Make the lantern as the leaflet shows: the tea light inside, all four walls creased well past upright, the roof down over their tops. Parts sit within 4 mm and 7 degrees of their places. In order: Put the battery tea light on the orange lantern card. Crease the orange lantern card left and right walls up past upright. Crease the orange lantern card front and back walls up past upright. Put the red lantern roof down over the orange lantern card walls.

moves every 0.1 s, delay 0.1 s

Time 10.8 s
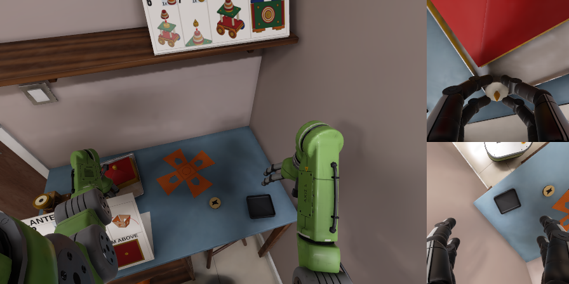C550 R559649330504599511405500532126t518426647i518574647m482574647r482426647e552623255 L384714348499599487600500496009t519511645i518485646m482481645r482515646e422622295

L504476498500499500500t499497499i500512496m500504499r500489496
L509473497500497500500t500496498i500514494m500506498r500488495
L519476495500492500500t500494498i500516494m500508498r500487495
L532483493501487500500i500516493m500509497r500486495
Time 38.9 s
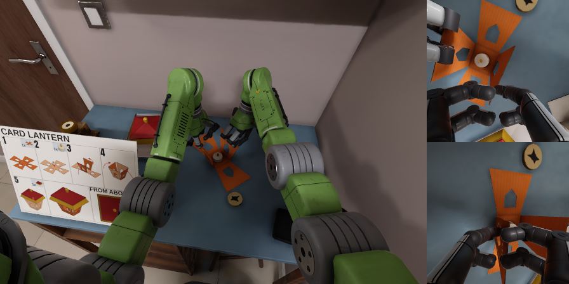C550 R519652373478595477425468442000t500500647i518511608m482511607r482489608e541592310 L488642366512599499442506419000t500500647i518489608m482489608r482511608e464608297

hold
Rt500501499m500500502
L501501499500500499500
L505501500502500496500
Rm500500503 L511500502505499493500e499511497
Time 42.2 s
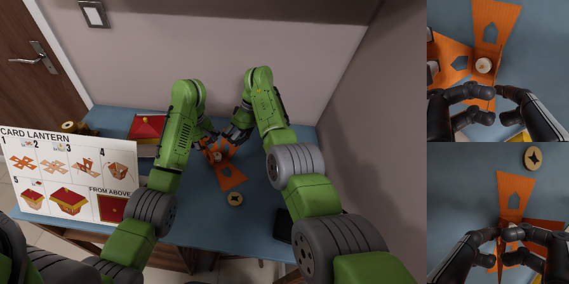C550 R520650373478595477425469442000t500501647i518511608m482512610r482489608e542592310 L489648367511599506423512437000t500500647i518489608m482489608r482511608e464615293

R510496504505500492500 L488500490498501504500
R510498505506500490500t500499500 L488500491498500504500
R511500505507500489500 L488500491498500504500
R511500505507500489500 L488500491497500503500
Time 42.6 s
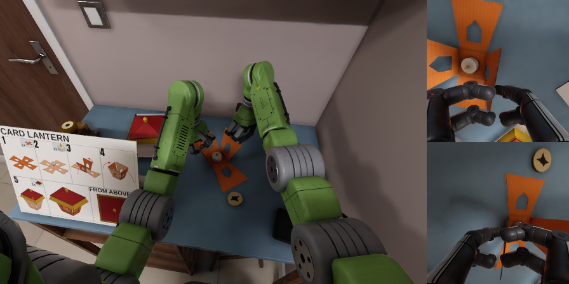C550 R525648375488598484422481441000t500501647i518511608m482511609r482489608e541593308 L484648363505600503421506439000t500500647i518489608m482489608r482511608e463613291

R508499503505500493500 L492500494498500502500
R503499501
hold
hold
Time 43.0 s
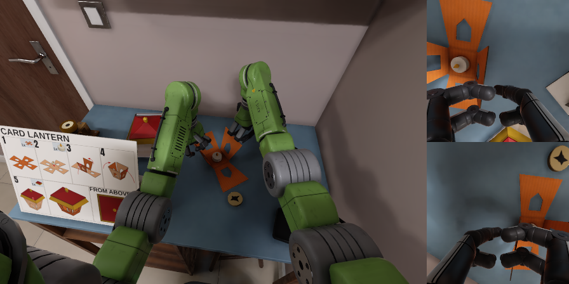C550 R528648377498600490420493440000t500500647i518511608m482511608r482489608e540594307 L480648361502600501421502438000t500500647i518489608m482489608r482511608e462612290

hold
hold
L500499498
hold
hold
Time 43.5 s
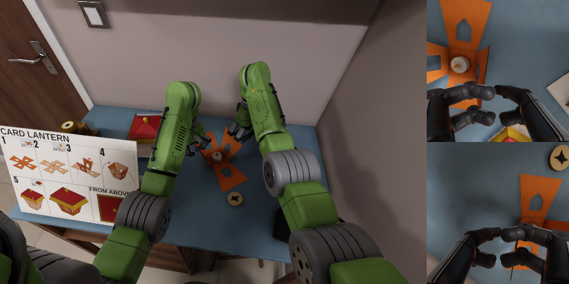C550 R528648377498600490420493440000t500500647i518511608m482511608r482489608e539594307 L480648361502600500421502438000t500500647i518489608m482489608r482511608e462612290

hold
R501486497501501500500 L499488500501501501500
R502474494501505499500 L496477502504504502500
R505471485502516499500 L489470509510512506500
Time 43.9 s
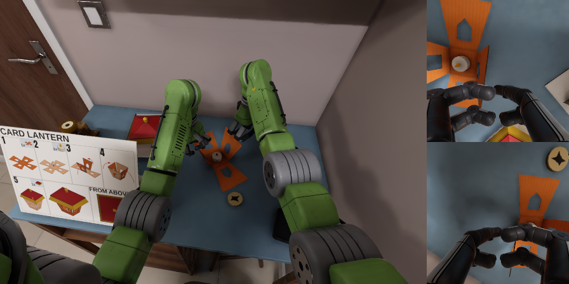C550 R528644377498600491419493441000t500500647i518511608m482511608r482489608e540594306 L480645361501600502420502439000t500500647i518489608m482489608r482511608e462611289

R507477476503526499500 L483470516514520510500
R508489472503532500500 L482478521515525512500
R507501472502535500500 L484490523513527513500
R505511473501536500500 L487499525509527513500
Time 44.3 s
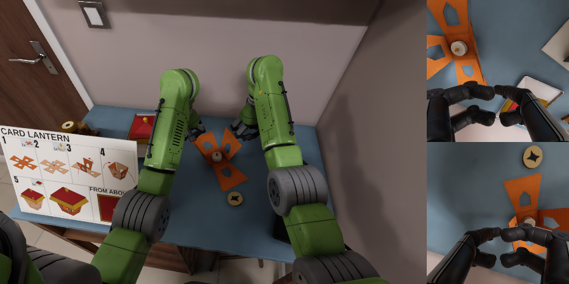C550 R531637368496600498403496475000t500500647i518511608m482511608r482489608e541598299 L473635370492597521406499466000t500500647i518489608m482489608r482511608e462608289

R503515474501536500500 L491504526506527512500
R501517474500537501500 L495509527503528510500
R500519473499537501500 L499513526500528509500
R498520474498536501500 L503516526498528507500
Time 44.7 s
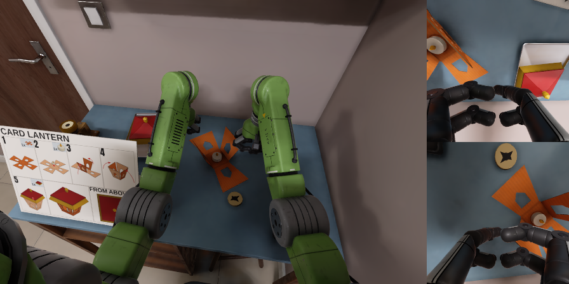C550 R531643358495600502404495528000t500500647i518511608m482511608r482489608e543609287 L469638381487594532401485505000t500500647i518489608m482489608r482511608e462611292

R495520475497535501500 L506520527495529505500
R493521476497536501500 L510524528492530503500
R491523477496535500500 L514528528490529500500
R490524479496532500500 L518532526488527496500e502462537
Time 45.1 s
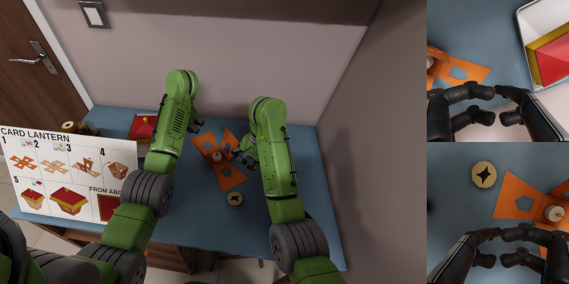C550 R529652348495600502431495572000t500500647i518511608m482511608r482489608e543618277 L473647393493596526414481547000t500500647i518489608m482489608r482511608e462608301

R490523482496528500500 L519534523487525494500
R491520486497520500500 L516531516490519494500
R494519491497512499500 L511527508494511495500e501492525
R497515496499506500500 L506520503498505496500
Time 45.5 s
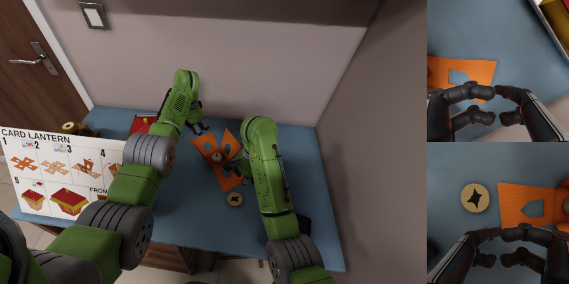C550 R525663341495600498460500592000t500500647i518511608m482511608r482489608e542627271 L480662401505599509432497573000t500500647i518489608m482489608r482511608e464594318

R499513498500502500500 L502515499500502498500
R500508499500500500500 L501508499
R500506498e500501502 L501507497e500506501
R501503499e500498501 L500503498e500505501
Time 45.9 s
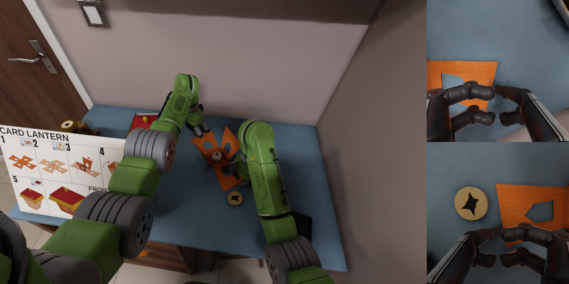C550 R525666340496600497464501593000t500500647i518511608m482511608r482489608e542629270 L481666402508599508434499575000t500500647i518489608m482489608r482511608e464593321

L500502498e500502502
Rt501500500 Le500500502
hold
Lt500501501
R499502501 L502501497
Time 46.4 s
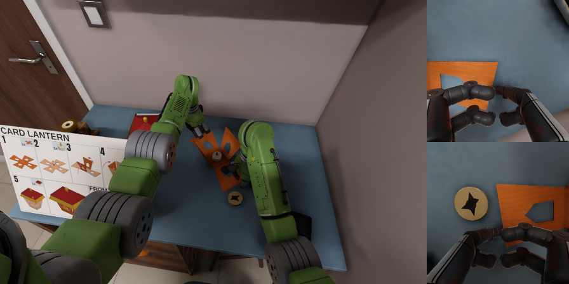C550 R525666341496600498464501593000t500500646i518511608m482511608r482489608e542629271 L481666402508599509434499575000t500499646i518489608m482489608r482511608e464595321

R497501503500501500500 L505501494500501500500
R495501504 L507502493499502500500
R496501505500501500500t501501500 L506502492
R497497504 L504498493
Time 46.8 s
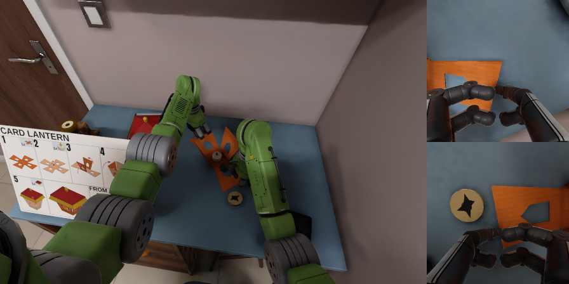C550 R523666342496600498465501594000t500500647i518511608m482511608r482489608e541629272 L483666401508599508435499576000t500501647i518489608m482489608r482511608e464596320

R499492502 L502493494
R499484501t500502500 L501485496
R499477501t500504499 L501477496499500499500t501496498
R497472503 L503473493t501495498
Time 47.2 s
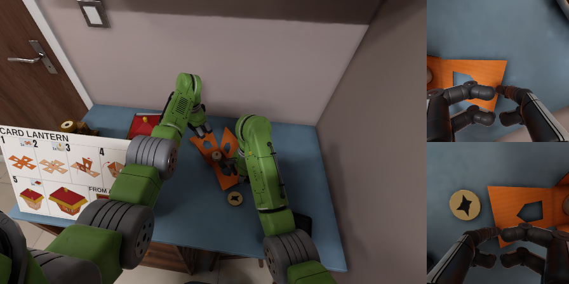C550 R523662343496600497465501594000t500498648i518511608m482511608r482489608e541626273 L483662399508599508435499576000t500503648i518489608m482489608r482511608e464596318

R496471506t500504499 L505472490t501495498
R495474509t500504498 L506475489498500500500t501495498
R494479510t501504498 L506480488t501495498
R496487507t501504498 L504488492t500495498
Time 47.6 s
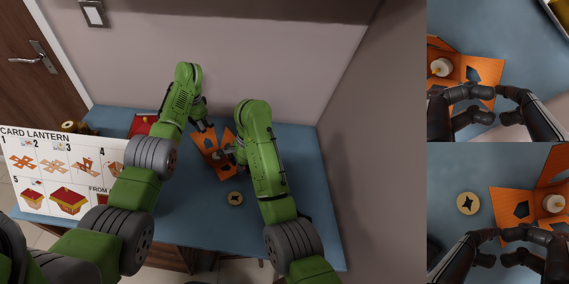C550 R521652347496600497465501594000t500500647i518511608m482511608r482489608e540617277 L485651396509599506435501576000t500501647i518489608m482489608r482511608e465594316

Re501486499 L502496496499500499500
R502505495 L499506502
R505513490 L496514507500500500500
R507521487 L494521510501500501500
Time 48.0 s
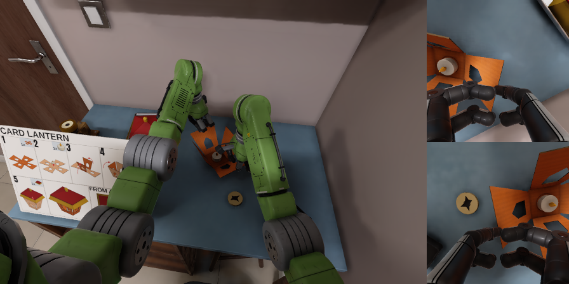C550 R521651347496600498465501594000t500501647i518511608m482511608r482489608e539614278 L485651396510599506435502576000t500500647i518489608m482489608r482511608e465593316

R507525487 L494525510
R507527488t500502499 L494526509501500500500
R505524491 L495524507502500500500t501497499
R503518494 L497518503
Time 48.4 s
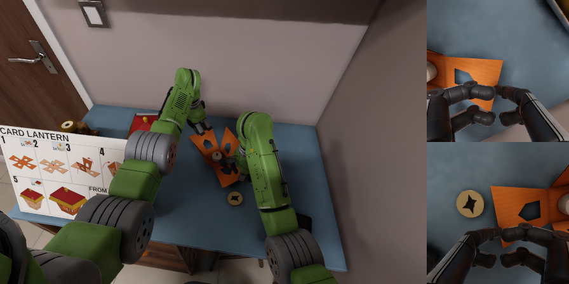C550 R523661342496600498465501594000t500502646i518511608m482511608r482489608e541623272 L483661400509599506435501576000t500498646i518489608m482489608r482511608e464594319

R501510497t500499501 L499510500t500502501
R500504499t500498501 L500503499
R500501499 Lt499503501
hold
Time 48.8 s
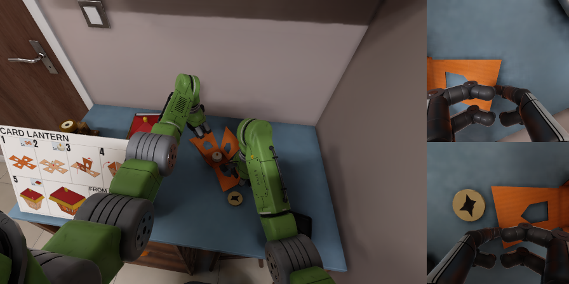C550 R524665341496600498465501594000t500501647i518511608m482511608r482489608e542627271 L482666401509599507435500576000t500498646i518489608m482489608r482511608e464596320

Lt500501500
hold
R499499501 L501499496
R498498504 L503498493
R497495505 L503495493
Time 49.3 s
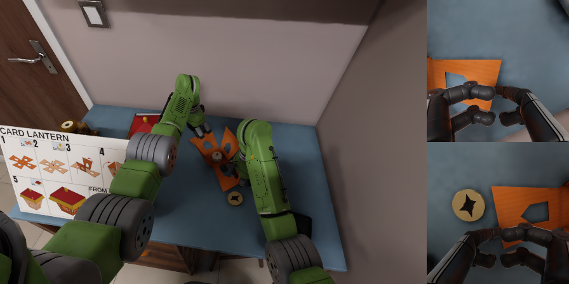C550 R524665341496600498465501594000t500500647i518511608m482511608r482489608e541627271 L482666401509599508435500576000t500500647i518489608m482489608r482511608e464596320

R498490503 L502490495
R498484502 L502485495500500501500
R498480503 L503481494t500496499
R497477504500501501500t500505498 L503478493499503500500
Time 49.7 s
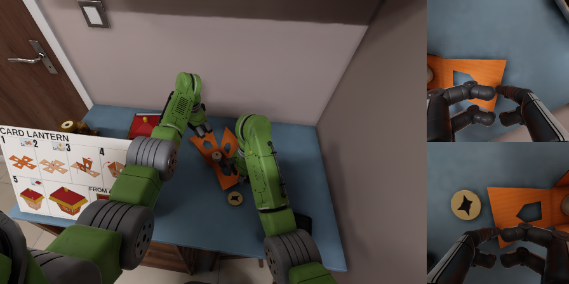C550 R523662343496600497465501594000t500497648i518511608m482511608r482489608e541624273 L483662399508599508435499576000t500503648i518489608m482489608r482511608e464597317

R497476506500503501500 L504477492498508499500t500494498
R496477508501505502500t501506498 L505478490497512500500
R494479510501507502500t501505498 L507480488497514500500t501494497
R492481512500507503500t501505498 L508482486497515499500t501494497
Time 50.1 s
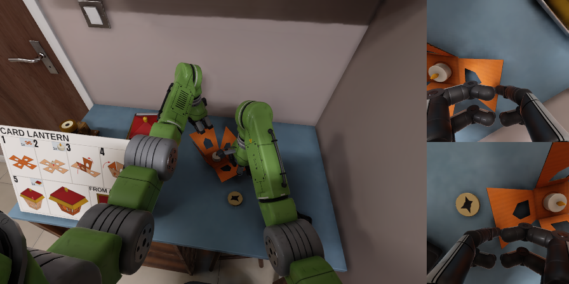C550 R521652346494600498469500595000t500498647i518511608m482511608r482489608e540618277 L485653396509599506443500582000t499502648i518489608m482489608r482511608e465594317

R491483514500507503500t501505498 L509484484497515499500
R491486515500506503500t501505498 L509487483496515499500t501495498e503495498
R490488516501506503500e498495511 L510489482496515499500e504498497
R491491516501506503500 L509492482497514499500t501497499
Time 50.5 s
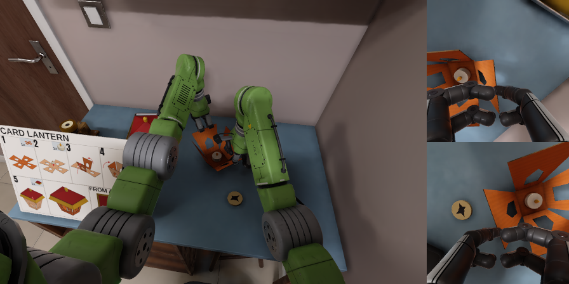C550 R517645352490600499478499598000t500500646i518511608m482511608r482489608e539611283 L488645391511599500462504592000t500499646i518489608m482489608r482511608e466590315

R491493515500505502500t501502499 L508494483497512499500t501499500
R493495512500504501500 L507496486497509499500t501500501
R495497508500503501500t501499501 L505498490498507499500t501501501
R498498503 L503499494t501502501
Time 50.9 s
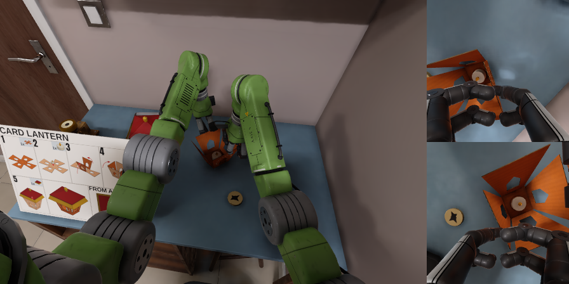C550 R514641359487599499485499599000t500504645i518511608m482511608r482489608e537608289 L492642384512599495479508597000t500496645i518489608m482489608r482511608e467589312

R500499500t501498502e503482494 Lt500503502
Rt500497502 L500500498t500503502
Re503483493 Lt500503502
Rt500497501e503482493 Lt500502501
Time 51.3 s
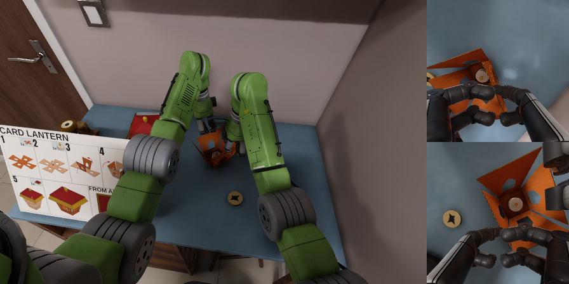C550 R513641360487599500487499599000t501503646i518511608m482511608r482489608e537608290 L493641383512599494482509598000t501498647i518489608m482489608r482511608e467589312

Rt500497501
Rt500497501 L500499498499500499500t499500499
L500498493496498497500
L501497488493496494500e495501503
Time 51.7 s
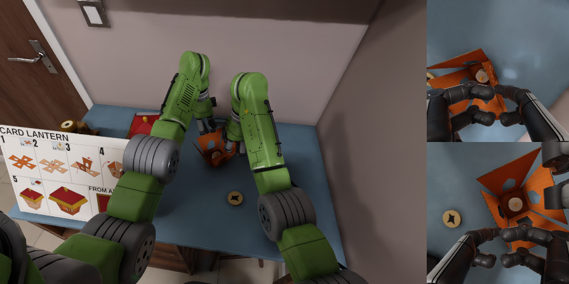C550 R513641360487599500487499599000t500501646i518511608m482511608r482489608e537608290 L493642382513599493482509598000t501500647i518489608m482489608r482511608e467589312

Rt500498501 L505498485491498491500e494502505
L508500484489500490500e495500507
L508503483487500489500e495499509
L509506482487500489500e494504508
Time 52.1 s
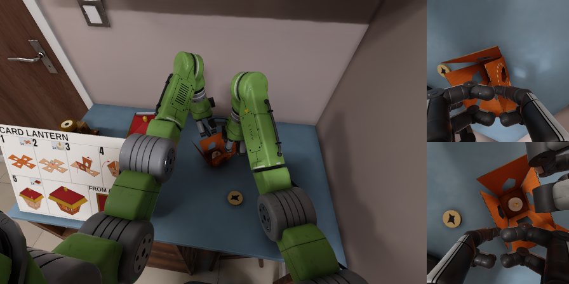C550 R513640360487599500487498599000t500500647i518511608m482511608r482489608e537608290 L495641377524595481481524595000t500500647i518489608m482489608r482511608e465589313

Rt501499501e500500502 L509511480488500489500e495510504
L508513480492500490500
L507516480497500493500
L507518481500500496500
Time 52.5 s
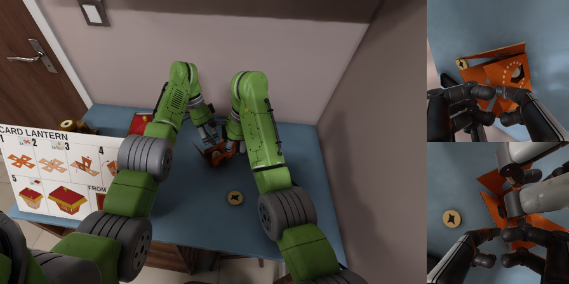C550 R513640360487599500487499599000t500500647i518511608m482511608r482489608e537607290 L499644369538586467486541590000t500500646i518489608m482489608r482511608e463592313

L506516485501500497500
L504513489501500498500
L502508494
L500504497
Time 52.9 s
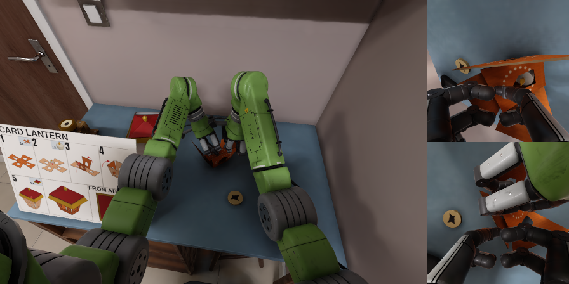C550 R513640360487599500487499599000t500500647i518511608m482511608r482489608e537607290 L501651363542585467488541590000t500500646i518489608m482489608r482511608e462601307

hold
Rt501499501 L499499500
L498495502501501502500
L496492507502501505500
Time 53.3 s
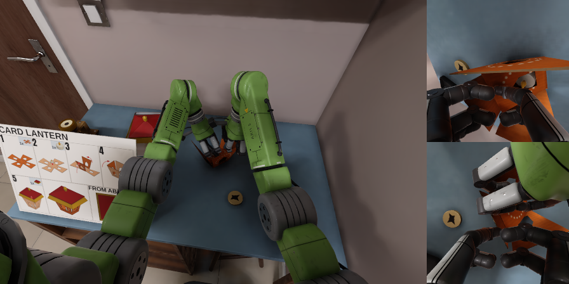C550 R513640360487599500487499599000t500500647i518511608m482511608r482489608e537607290 L501652363542585467488541590000t500500646i518489608m482489608r482511608e462602307

Rt500500501 L493488513502502508500
L490487518503502511500
L488488521503503513500
L487491522503502514500
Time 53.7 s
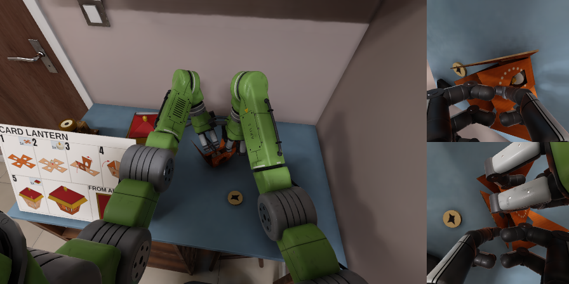C550 R513640360487599500487499599000t500501647i518511608m482511608r482489608e537607290 L498648368532589469486537592000t500500646i518489608m482489608r482511608e464595311

L487495523504502513500
L488499521504502512500
Rt501498500 L490502516503501510500
L493503511503500508500
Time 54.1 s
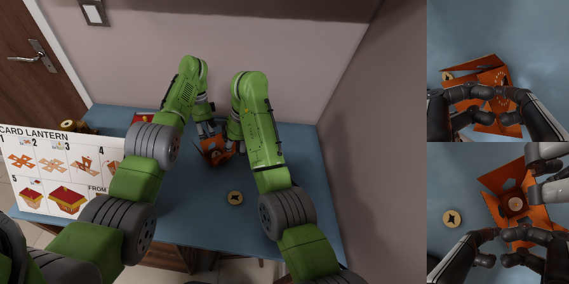C550 R513640360487599500487499599000t500501647i518511608m482511608r482489608e537607290 L492646378514595472483531594000t500500646i518489608m482489608r482511608e467585320

L496506505502500505500
L499508501
Rt500499501 L501507498
L501505498
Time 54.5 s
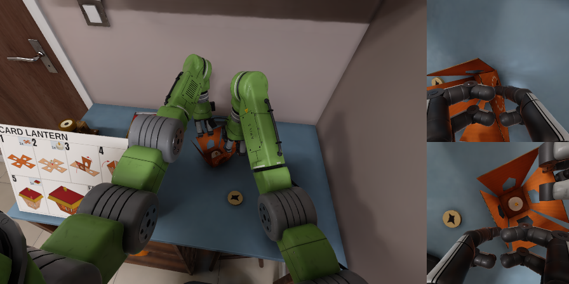C550 R513640360487599500487499599000t501500647i518511608m482511608r482489608e537607290 L490649381507596473481527594000t500500646i518489608m482489608r482511608e469584322

Li500500501
Rt500499501 L500502498
Li500500502
hold
R499500501502500501500 Li500500503
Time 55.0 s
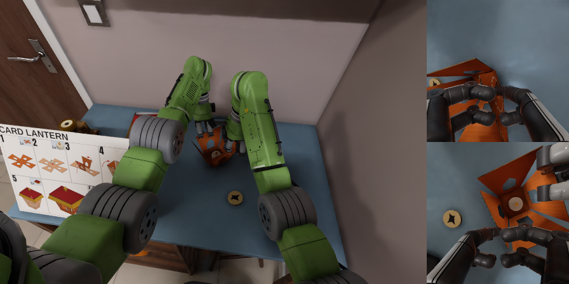C550 R513640360487599500487499599000t500500647i518511608m482511608r482489608e537607290 L490650381507596474481527594000t500500646i518489607m482489608r482511608e469585322

R496500505506498503500t500499500 Lt501500501
R493500508510496505500e502513497
R492501511513497507500 Li500500503
R492501512515499508500
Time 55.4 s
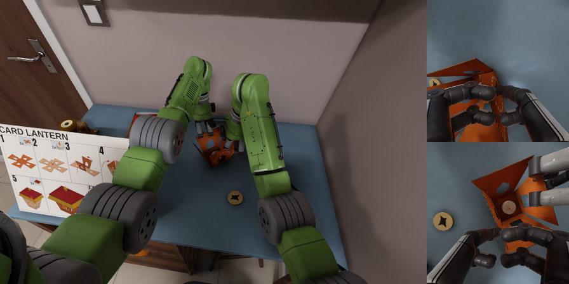C550 R511640363482598509483488598000t500501646i518511608m482511608r482489608e537611289 L490650382507596474481527594000t501500647i518489607m482489608r482511608e469585322

R493502511513500508500 Lt499500499
R495502508511501507500e503510496 Li500499503e500511499
R496502507510501506500
R495504508510500505500 Li500499503
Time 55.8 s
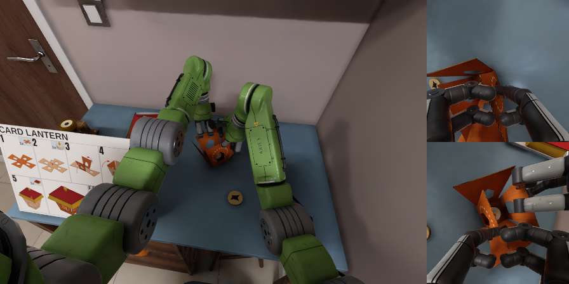C550 R508641368472593525486470594000t500499647i518511608m482511608r482489608e539618285 L490650381507596474481527594000t500500647i518490608m482489608r482511608e469586322

R494509513512500506500t500501500
R493514517512501506500 Li500499504
R493517518 L500502498
R494517517 Li500498504
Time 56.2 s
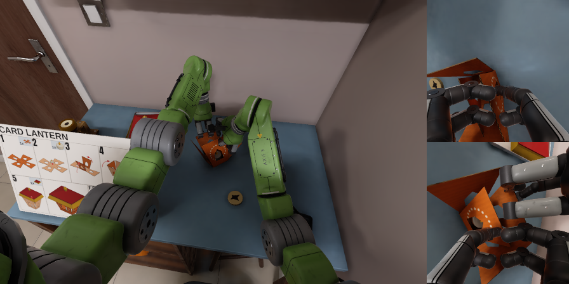C550 R505645374466585539490455589000t500500647i518511608m482511608r482489608e540624282 L490650382506596474481527594000t500500647i518489608m482489608r482511608e469587322

R496516513501500500500
R497514509
R499508504
R500503501501501500500
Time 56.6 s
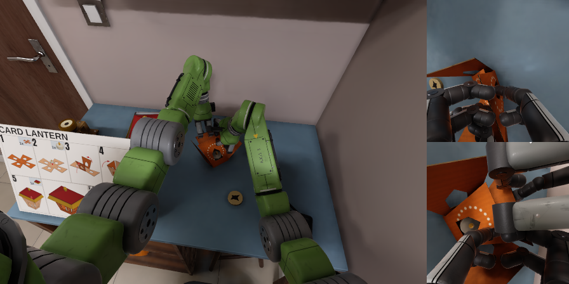C550 R503651380466585540490455588000t500500647i518511608m482511608r482489608e539624283 L490650382506596474481527594000t500500646i518489609m482489608r482511608e469587322

Li500499502
R501499498500500499500
R502496496498499498500
R503492492496497495500
